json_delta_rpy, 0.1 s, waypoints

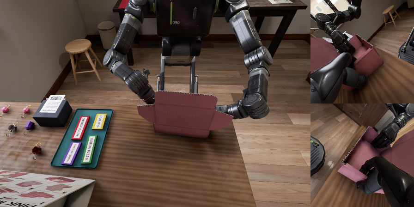R 496 -108 813, -1 -10 -100, 10 99 -10, 29, tips 15 26 124, 21 69 125, 4 70 124, -12 67 121, -28 70 109. L 521 104 804, -5 -20 -98, 27 94 -21, 3, tips 16 -36 124, 22 -55 126, 4 -53 125, -12 -50 121, -27 -51 109. Base. Camera 1008 -70 1454, -67 -8 -74, -7 100 -4

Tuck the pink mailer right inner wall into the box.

{"right": {"position": {"x": -1.3, "y": -2.3, "z": -1.4}, "rotation": {"roll": 0.3, "pitch": -0.1, "yaw": 0.4}, "grip": 0.15, "thumb": {"thumb_x": 1.5, "thumb_y": 11.1, "thumb_z": -2.1}, "index": {"index_x": 0.0, "index_y": -5.5, "index_z": -1.0}, "middle": {"middle_x": 0.0, "middle_y": -3.6, "middle_z": 0.0}, "ring": {"ring_x": 0.0, "ring_y": -1.3, "ring_z": -0.5}, "little": {"little_x": 0.0, "little_y": -2.1, "little_z": 0.0}}, "left": {"position": {"x": -1.7, "y": -0.2, "z": -8.9}, "rotation": {"roll": 0.1, "pitch": 0.2, "yaw": 0.2}, "grip": 0.00, "thumb": {"thumb_x": -0.9, "thumb_y": -27.3, "thumb_z": -11.2}, "index": {"index_x": -1.8, "index_y": 16.0, "index_z": -7.3}, "middle": {"middle_x": 0.1, "middle_y": 7.3, "middle_z": -4.3}, "ring": {"ring_x": 0.2, "ring_y": 5.9, "ring_z": -2.8}, "little": {"little_x": 0.3, "little_y": 0.5, "little_z": -0.2}}, "base": {"forward": -0.1, "left": 0.0, "turn_left": 0.0}}
